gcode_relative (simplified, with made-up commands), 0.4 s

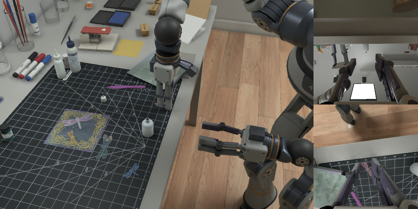R 409 -269 22, -2 -1 -100, 86 52 -3, 30. L 426 -78 41, 63 -78 0, 78 63 0, 52. Camera 856 292 648, -44 -60 -67, -81 59 0

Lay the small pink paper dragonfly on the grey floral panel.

T1 G91 G1 X2.5 Y-0.4 Z6.9 A0.2 B-0.3 C1.5 S26.5
